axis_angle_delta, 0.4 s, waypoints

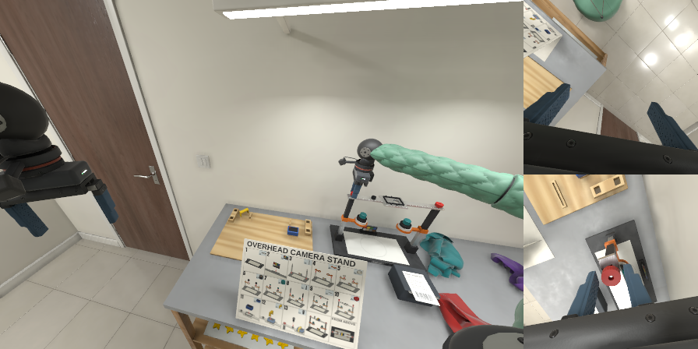R 641 -616 329, 2 3 -100, 80 -60 0, 36. L 499 252 538, 0 0 -100, 0 100 0, 110. Base. Camera 147 -29 797, 83 -25 -50, -29 -96 0

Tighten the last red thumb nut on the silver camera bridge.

right position: 0.0 0.0 0.0; rotation: -0.02 -0.02 1.00 49.0
left position: 0.0 0.0 0.0; rotation: -0.95 -0.30 -0.07 0.1
